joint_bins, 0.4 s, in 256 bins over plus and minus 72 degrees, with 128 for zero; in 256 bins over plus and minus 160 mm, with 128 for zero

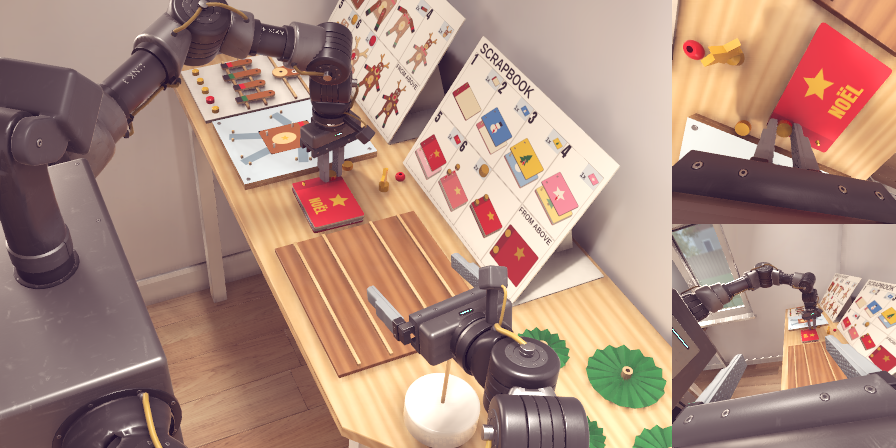R joints 58 42 -25 119 -60 26 -100, 461 -103 320, -3 98 -19, 100 4 3, 110. L joints 103 40 -126 69 -67 19 -140, 599 455 32, 0 0 -100, -98 -19 0, 20. Torso joints 632. Camera 60 -712 1078, 31 66 -68, 91 -42 1

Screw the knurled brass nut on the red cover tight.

128 128 128 128 128 128 128 255 130 127 122 129 132 131 99 40 128
